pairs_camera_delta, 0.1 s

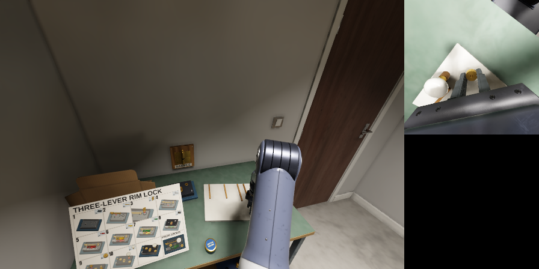R 265 402 796, 0 88 47, -51 40 -76, 25. Base. Camera 776, 0 -88 -47

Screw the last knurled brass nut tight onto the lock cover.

position x=-13 y=-33 z=-11 rotation rx=+0.1 ry=-4.1 rz=-1.6 grip=-11 | base forward=+0 left=+0 turn_left=+0.0
